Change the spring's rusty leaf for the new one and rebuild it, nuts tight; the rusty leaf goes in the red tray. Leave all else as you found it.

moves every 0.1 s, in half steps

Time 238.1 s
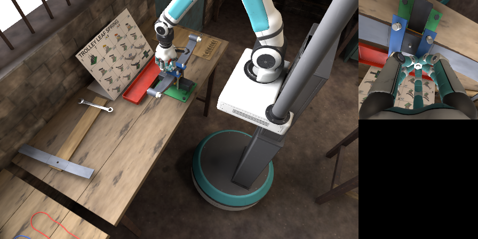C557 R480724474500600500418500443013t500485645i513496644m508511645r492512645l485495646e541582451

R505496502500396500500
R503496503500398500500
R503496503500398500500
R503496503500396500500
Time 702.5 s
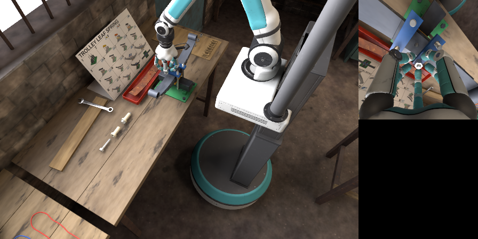C557 R480724475500600500440500420033t500476647i523492647m515520646r485520647l476492647e539581452

R503498501500396500500
R502498499500394500500
R502498499500394500500
R503498501500396500500
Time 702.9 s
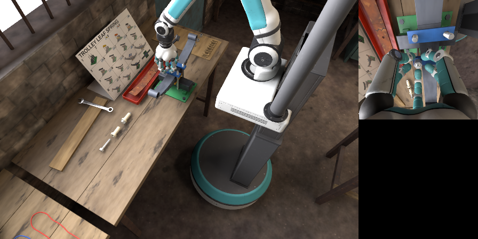C557 R480724475500600500516500401033t500476647i523492647m515520646r485520647l476492647e539581452

R503498501500396500500
R503498501500404500500
R504500501500416500500
R504500501500444500500
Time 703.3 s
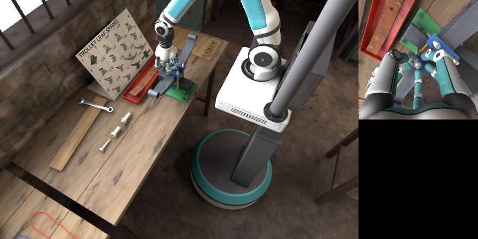C557 R480724475500600500577500437033t500476647i523492647m515520646r485520647l476492647e539581452

R503498501499478503500
hold
R503498501500500500500
hold
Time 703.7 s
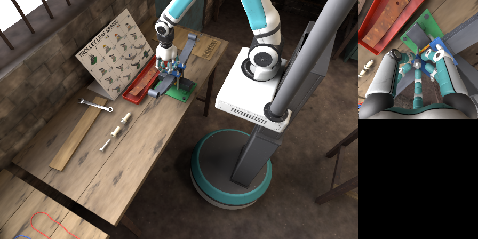C557 R480724475500600500583500445033t500476647i523492647m515520646r485520647l476492647e539581452

Rt500501500i499500500r501499500
R503498501500502500500t500505500i495502500m498497500r503496500l504501500
Rt500506500m495494500l507503500
R504498501500504500500t500506500i494502500m494492500r503496500l505502500
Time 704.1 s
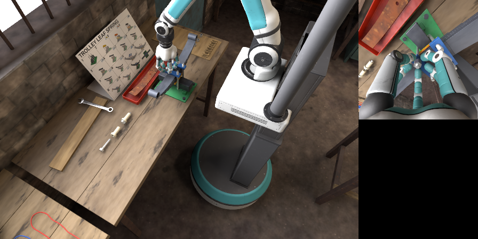C557 R480724475500600500583500444027t500480647i520494647m513518647r487518647l479493647e539581452

Rt500506500i494502500m497496500r503495500l505502500
R502498499500502500500m497496500r503495500l505502500
R503498501500504500500t500504498i494502497m497496497r503496497l506502497
Rt500508495i489503493m493490493r507491493l512504493
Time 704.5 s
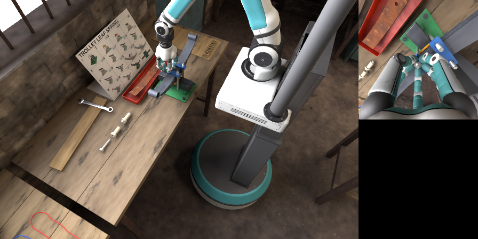C557 R480724475500600500581500442016t500484647i514495647m509512646r490513647l483495647e539581452

R504500501500502500500
R503498501500502500500m495493495l512503493
Rt500508495i491503494m494492494r506491494l513504492
Rt500510494i489504493m493491493r506490493l515504491
Rm492490493r507489493l516504491
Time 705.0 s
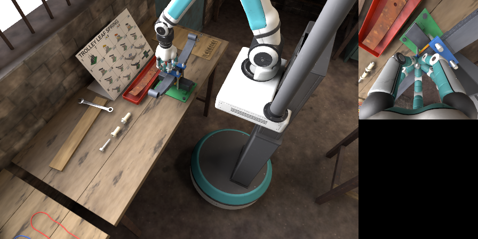C557 R480724475501600500581500441012t500486646i512496645m508510645r491512645l484495646e539581452

Rt500511494i488504492m492489492r507488492l517504490
Ri487504492m491489492r507487492
hold
R503494501l517505489
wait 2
R503494501501516502500t500513492i484505490m490487490r508485490l520506487
R503494501501532502500t500515491i482505488m488485488r510483488l523506485
R503494501500538500500t500515490i482506487m487485487r510482487l524506484
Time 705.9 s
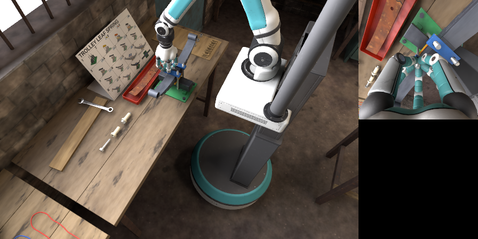C557 R480724475500600500571500429012t500486645i512495645m509509645r493513645l485495646e539581452

R503494501500540500500r508481487
R503494501500538500500i483508488l522505485
R504494501498538501500i483509487m485487487r505479487
R504494501500538500500t500515490i482510486m483487486r505478486l524503484
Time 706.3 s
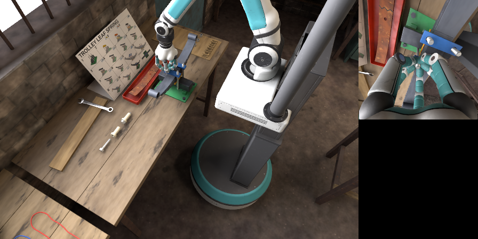C557 R480724475500600500547500412012t500486645i511493644m511508644r495514645l485498645e539581452

R504494501500538500500t500516490i482512486m482487486r505476486l525502484
R504494501500528500500t500517489i482513485m480487485r504475485l526500483
R504494501500518500500i482514485r504474484l526499483
R504494501500514500500i482515485m479489485r503474484l526497483
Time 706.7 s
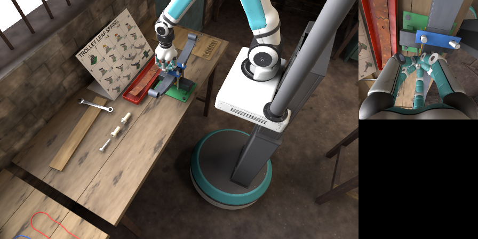C557 R480724475500600500531500405012t500486645i511493644m512507644r494514645l486499645e539581452

R504494501500514500500i483516485m478489485r503473484
R504494501500514500500r507477484l525496483
R504494501500514500500i483517485m476490484l526495483
R504494501500516500500t501517489l526494483
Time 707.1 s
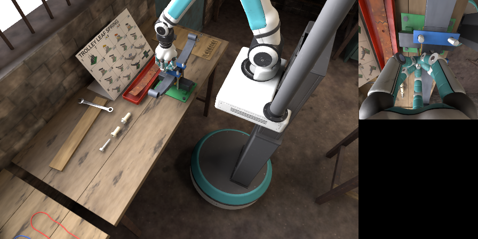C557 R480724475500600500522500402012t500486645i511493644m512506644r491512645l486499644e539581452

R504494501500516500500t501517489i484518485m474491484l526493483
R503498501500494500500
Rt501517489i484519485m473492484r508477484l527491483
hold
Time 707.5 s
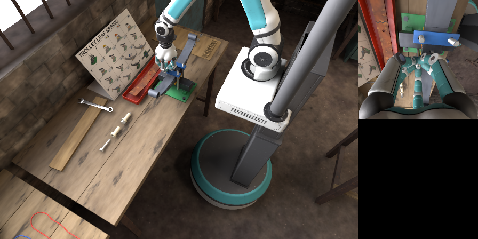C557 R480724475500600500524500403012t500487645i511493644m512507644r491512645l486496645e539581452

Rt501516490m472492484r509477484
Rt501516490i485519486m471493483l526495483
Rt500508495i491508493m487492492r505488493l513500493
R504498501500500500500t500500499i499500500m500499500r500499500l501500500
Rt500499500i501500500m500501500r499500500l500499500
R503498501500500500500m500501500r499500500l500499500
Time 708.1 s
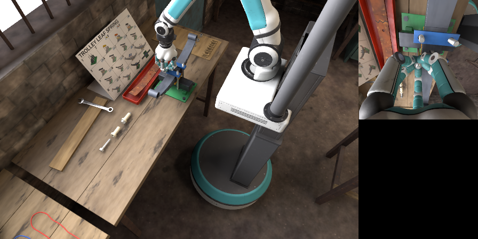C557 R480724475500600500524500403016t500484645i512492645m514507645r490513646l484496646e539581452

R503500501500494500500t500500499i501501499m499501499r499500499l500499499
R503500501500484500500t500500499m500502499r499500499l500499499
R502498499500482500500t500496500i505499500m502505500r497504500l496498500
Rt500493501i508499501m503510501r496507500l492497500
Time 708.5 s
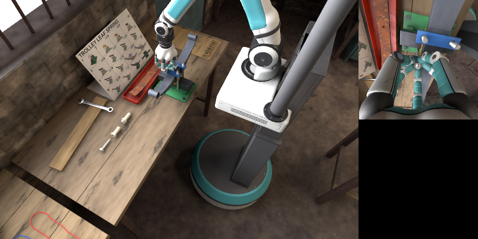C557 R480724475500600500534500406021t500482645i514492644m515510644r488515645l483494645e539581452

R503498501i509500502m501511502r496506501l493497501
Rt500495501m500507502r498503501l496498501
Ri504501501m499504501
hold
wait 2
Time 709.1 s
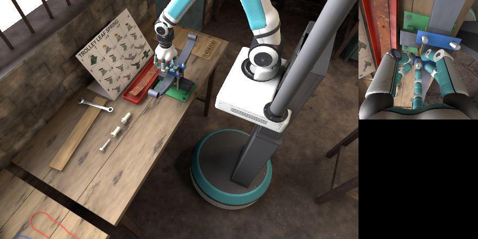C557 R480724475500600500534500406032t500476646i523492646m515519646r485520646l477492646e539581452

R503500501
hold
hold
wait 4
R504480499t500499500i501500500m500501500r500501500l499500500
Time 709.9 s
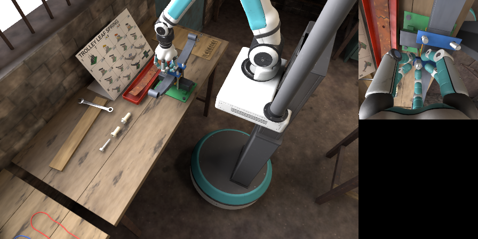C557 R480724475500600500534500406032t500476646i523492646m515519646r485520646l477492646e539581452

R504458501
R505434502
R508420512500502500500
R522432545500508500500
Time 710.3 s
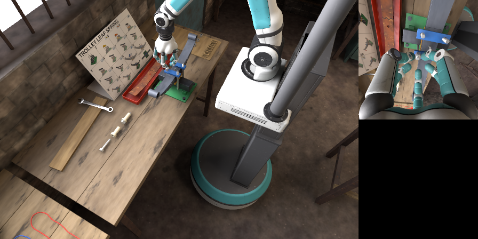C557 R481711476500600501533501406034t500475646i524492646m515520646r485520646l476492646e548577449

R538458580500514500500
R546478596500518500500
R547490600500518500500
R549496600500518500500
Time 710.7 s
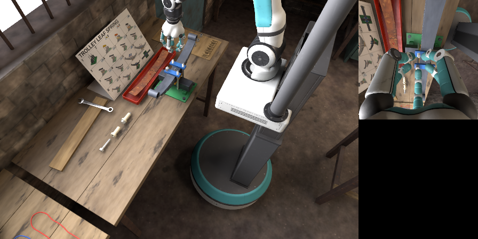C557 R489705495499600500522500402034t500475646i524492646m515520646r485521646l476492646e554575453

R549500600500518500500
R549500600502518499500
R549500600501518497500
R549498600502518499500
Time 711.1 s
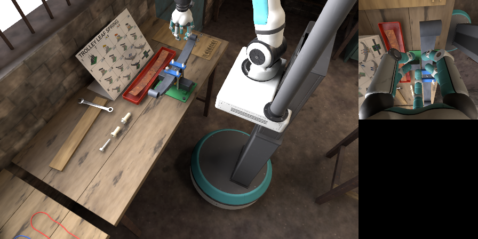C557 R500705517500600500508500400034t500475646i524492646m515520646r485521646l476492646e555577461

R549498600502518499500
R548498598502518499500
R548500598502520499500
R548500598502520499500
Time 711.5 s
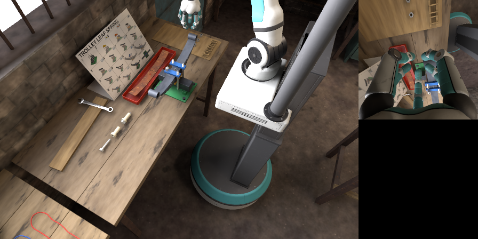C557 R510705539500600500493500400034t500475646i524492646m515520646r485521646l476492646e556581472

R548500598502518499500
R547506596500518500500
R545516595500518500500
R542540585502516499500
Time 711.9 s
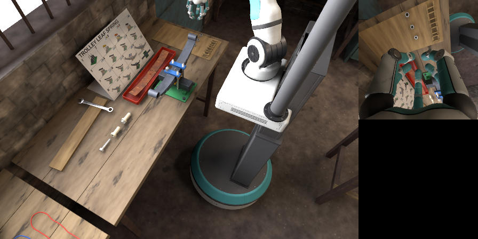C557 R521707561500600499479499402034t500475646i524492646m515520646r485521646l476492646e557588484

R535564571502512499500
R524584547502508499500
R515598525
R506606506503502501500
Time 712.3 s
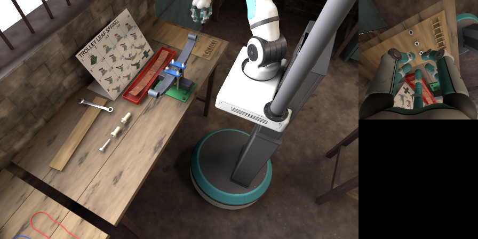C557 R526725572500600499473499404034t500475646i524492646m515520646r485521646l476492646e555600498

R502606499
R499600496
R501590496502500499500
R501568496
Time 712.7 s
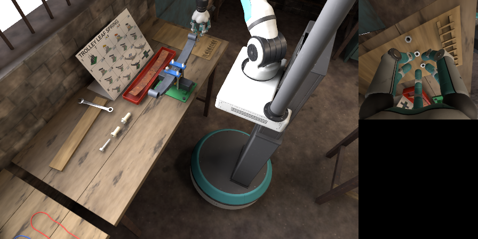C557 R526748573500600499472499404034t500475646i524492646m515520646r485521646l476492646e552612506

R501544497
R501520497
hold
hold
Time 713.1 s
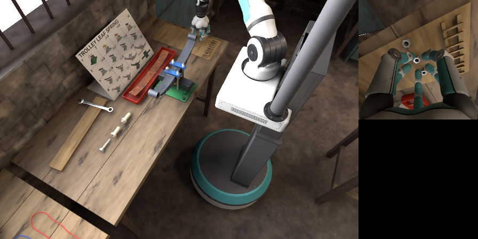C557 R526754573500600500472500404034t500475646i524492646m515520646r485521646l476492646e551616508

hold
hold
R499498496
R498498494
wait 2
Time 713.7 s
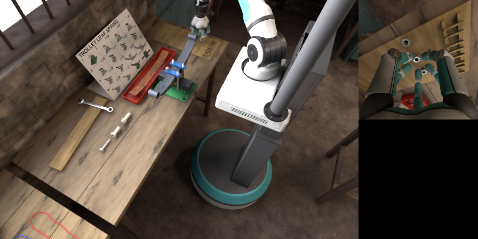C557 R526754572500600500472500404034t500475646i524492646m515520646r485521646l476492646e551616508

hold
R499506498
R497516499
R497520499
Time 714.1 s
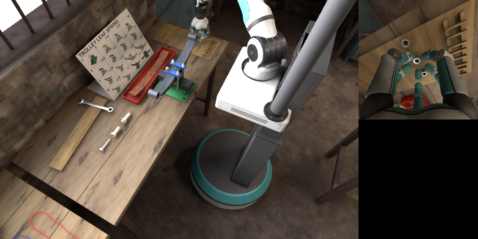C557 R526757572500600500472500404034t500475646i524492646m515520646r485521646l476492646e550617509

R498518501
R500516500
R501512497
R501506497
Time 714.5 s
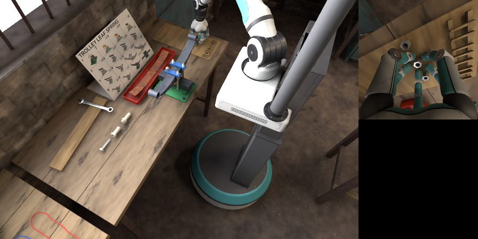C557 R525760573500600500472500404034t500475646i524492646m515520646r485521646l476492646e550620510

hold
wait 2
Rt500503500i497501500m499498500r501498500l502501500
R501496497500498500500t500506500i494502500m496495500r503495500l505502500
R501496497500496500500t500509500i491503500m494492500r505492500l508503500
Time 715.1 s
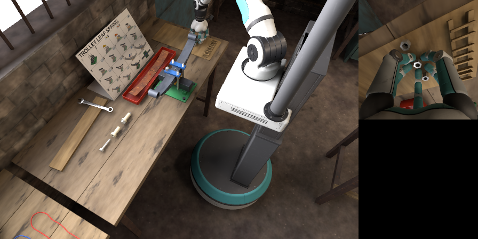C557 R525760573500600500473500404028t500479646i520493647m513518647r487518646l479493646e550620510

R501498497500496500500t500504500i496501500m497496500r503496500
Rt500504500i495501500m497496500r503496500l504501500
R501498497500496500500t500501500i499500500m500499500r501499500l501500500
Rt500504498i494502497m496494497r504495497l505502497
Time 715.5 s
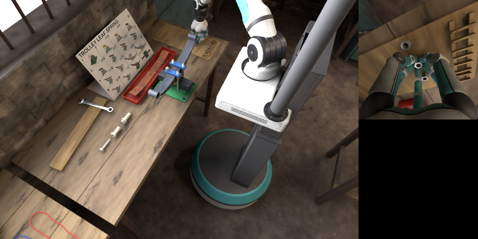C557 R525760573500600500476500403018t500483646i516495647m510514647r490514647l484495646e550620510

R501498497500498500500t500508496i488504493m493490493r507490493l511504494
Rt500509496i488504493m492489493r508489493l512504494
Rt500508496m493491494
Rl511504494
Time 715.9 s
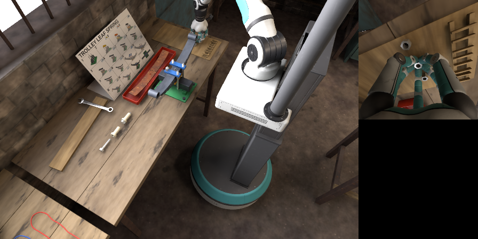C557 R525760572500600500477500403013t500485646i513495645m508511645r492512645l485495646e550620510

Ri489504494m493491494r506490494
R499496498t500508496l512504493
R499490498500502500500t500508495m493490493r506489493
R501484497500504500500
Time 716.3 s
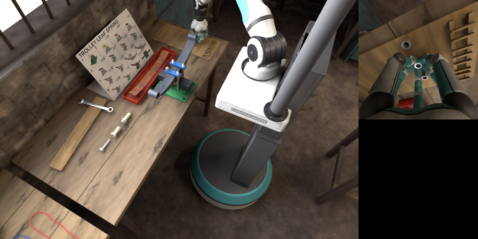C557 R525759573500600500476500403013t500485645i513496645m508512645r491512645l485495646e550620510

R501482497501506502500t500509495i488504493l513504492
R501482497503506501500
hold
hold
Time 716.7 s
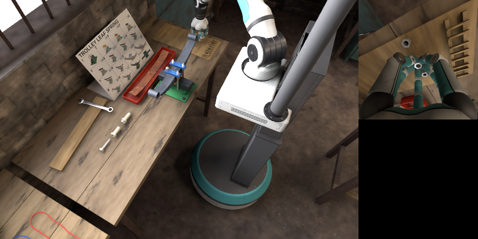C557 R525757572500600501473500404013t500486645i513496645m508511645r491512645l486495645e550618509

hold
R502480499
R502458499
R501432497
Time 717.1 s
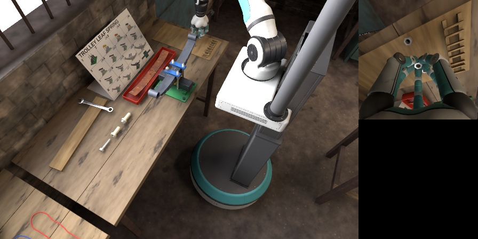C557 R525751573500600501473500404013t500486645i513496645m508511645r491512645l486495645e551615508

R501414496
R499400498
R501394497497500499500
R501392496
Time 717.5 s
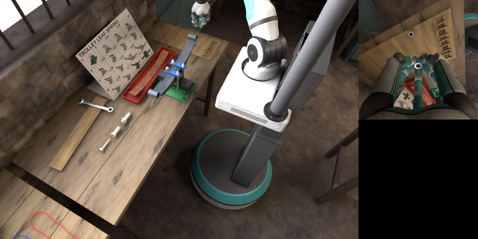C557 R525729572500600500473500404013t500486645i513496645m508511645r491512645l486495645e554603500

R498394488500498500500
R492400471500490500500
R488410451498484501500
R482432428498476501500
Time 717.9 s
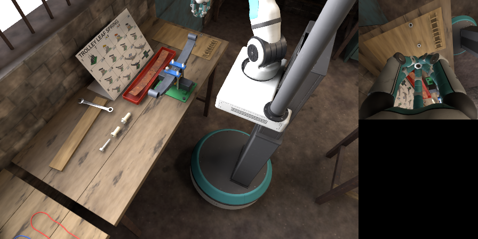C557 R523708565499600500481500402013t500486645i513496645m508511645r491512645l486495645e557591488

R478454410499470498500
R475476401499468498500
R473490397498466501500
R475496396498466501500i488503493r505488492l513505492
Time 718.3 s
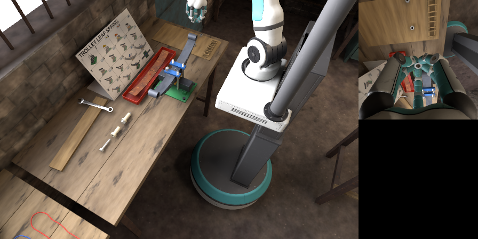C557 R517704543500600500507500400013t500486645i513496645m508511645r491512645l486495645e558581474

R475498396500466500500
R475498396500466500500
R475498396498466501500
R476498398498466501500
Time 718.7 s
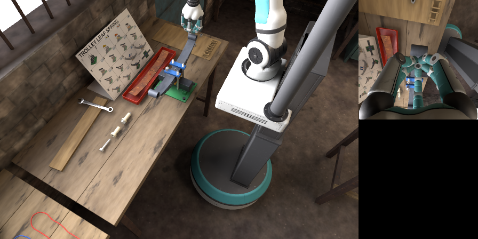C557 R511704520500600501532501405013t500485645i513495645m508511645r491512645l486495645e559576461

R474498399498466501500
R474500399498466501500
R476502398498466501500
R474506399498466501500
